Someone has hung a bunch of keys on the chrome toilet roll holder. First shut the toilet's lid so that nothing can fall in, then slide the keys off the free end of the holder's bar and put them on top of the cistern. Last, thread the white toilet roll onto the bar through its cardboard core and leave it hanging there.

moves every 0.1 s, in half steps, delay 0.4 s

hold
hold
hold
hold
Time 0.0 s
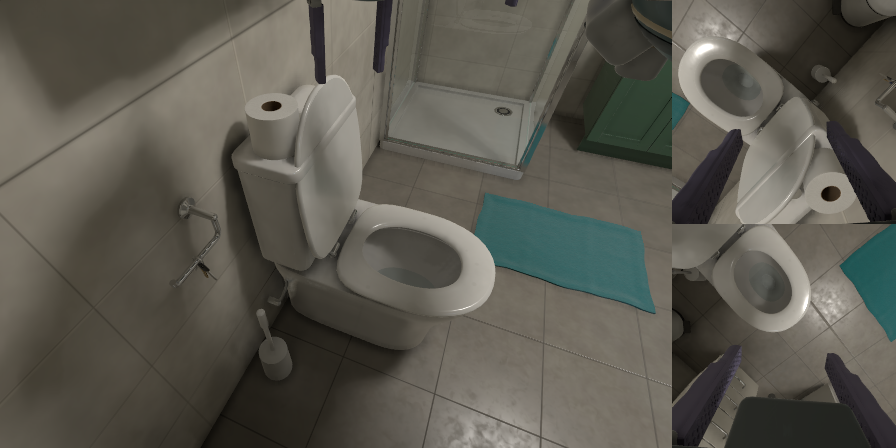C548 R578549416500600500592500540080e629508428 L504562377500600500408500460080e506510322

Re499500502 Le499510502
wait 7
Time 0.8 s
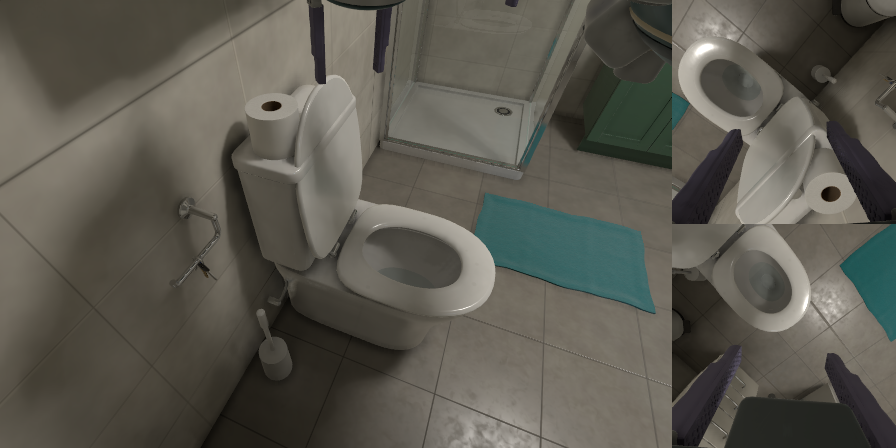C548 R579549416500600500592500540080e629508428 L504562377500600500408500460080e506511323

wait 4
R500502500 L500502500
R500508500e500508500 L500508500e500508500
R500518500e500518500 L500518500e500518500
R500530500e500530500 L500530500e500532500
R500540500e500540500 L500540500e500540500
R500550500e500548500 L500550500e501546498
R500558500e502554501 L500558500e500548497
R500554500e502552501 L500554500e501548498
R500548500e500548500 L500548500e500548500
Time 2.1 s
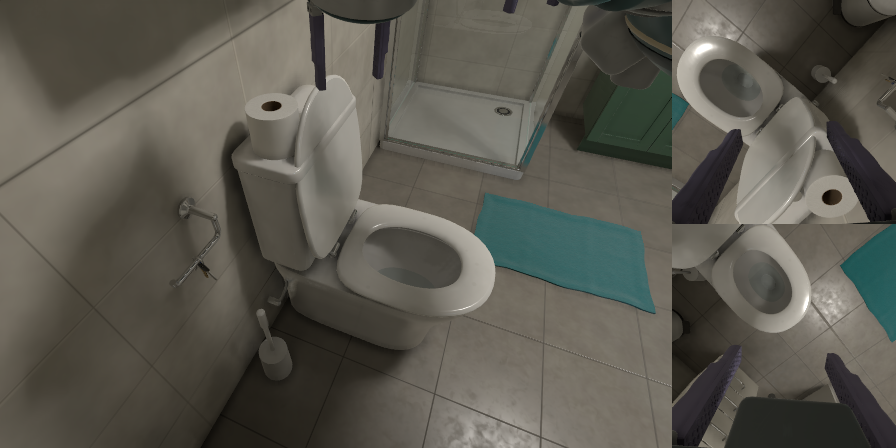C548 R578552416500600500592500540080e629511428 L504565377500600500408500460080e506514323

R500546500e500546500 L500546500e500548500
R500548500e500548500 L500548500e500548500
R501548498e500548500 L500548500e500548500
R500548500e500548500 L500548500e500548500
R500550500e500550500 L500548500e500548500
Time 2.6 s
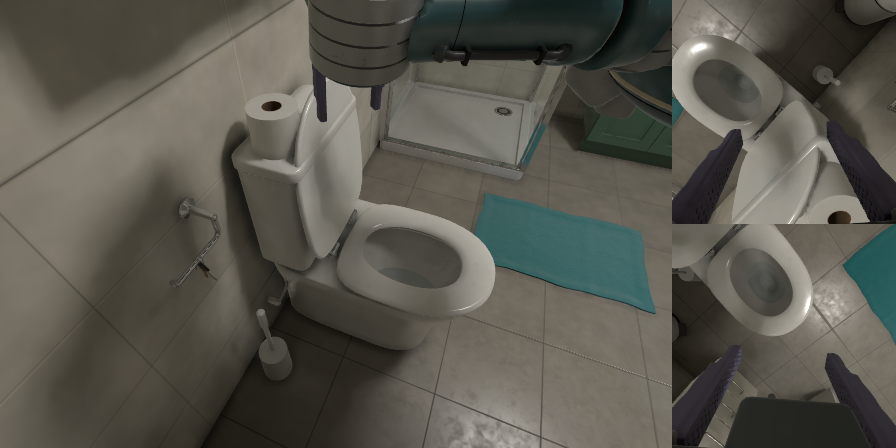C548 R578565416500600500592500540080e629524428 L504578377500600500408500460080e506526322

R500544500e500546500 L500544500e500546500
R500544500e500544500 L500544500e500546500
R500544500e500544500 L500546500e500546500
R500546500e500546500 L500546500e500546500
R500544500e500546500 L500544500e500546500
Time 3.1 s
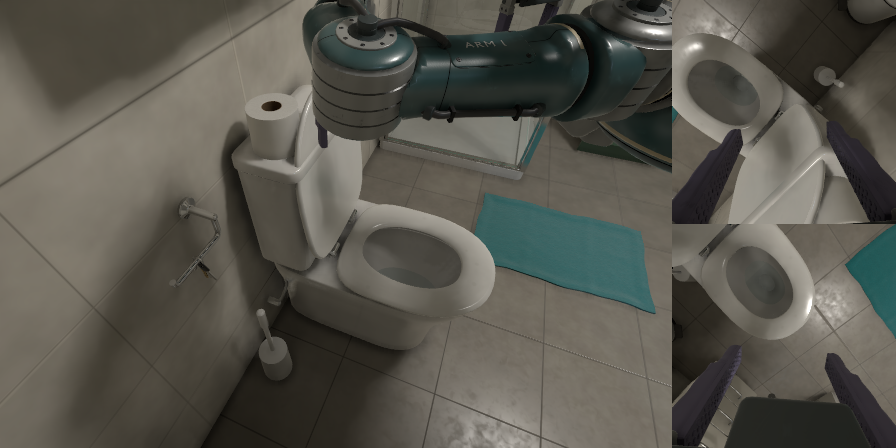C548 R578577416500600500592500540080e629536428 L504590377500600500408500460080e506538322

R500546500e500546500 L500544500e500546500
R500548500e500548500 L500548500e500546500
R500544500e500544500 L501546498e500546500
R500544500e500544500 L501546498e500546500
R500542500e500544500 L500542500e500546500
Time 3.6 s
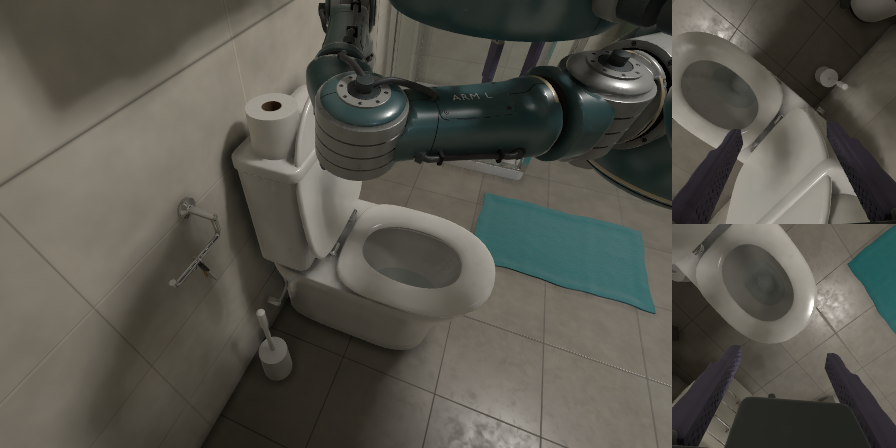C548 R578588416500600500592500540080e629547428 L504601377500600500408500460080e506549322

R500536500e498540499 L500534500e499544502
R500524500e498528499 L500522500e499532502
L500512500
hold
hold
